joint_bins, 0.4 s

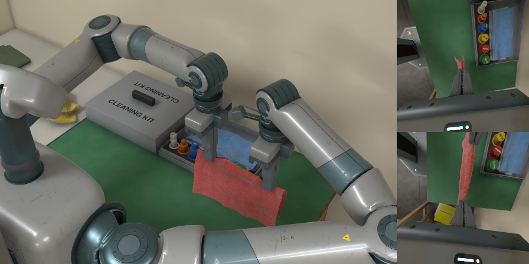R joints 101 58 -80 126 103 -101 -21, 480 -290 209, 6 0 -100, 100 0 6, 2. L joints 102 1 -82 100 99 -96 10, 482 -120 209, 7 0 -100, 100 0 7, 2. Torso joints 618. Base. Camera -268 -618 1048, 62 44 -65, 58 -81 0

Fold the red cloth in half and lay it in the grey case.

129 106 128 110 113 132 130 2 130 144 128 125 118 125 107 2 129 128 128 128
